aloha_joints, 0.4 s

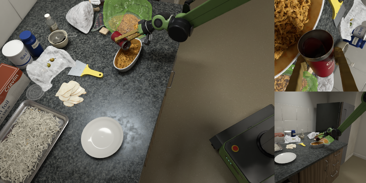R joints 55 56 139 29 39 24, 685 -788 109, 69 -46 -56, 69 15 71, 57. Torso joints 319. Camera 934 26 1025, -17 -47 -87, -89 46 -7
[0.965, 0.971, 2.425, 0.510, 0.685, 0.419, 0.59, 0.319]

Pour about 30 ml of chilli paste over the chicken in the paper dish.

[0.968, 1.000, 2.497, 0.669, 0.573, 0.144, 0.44, 0.319]
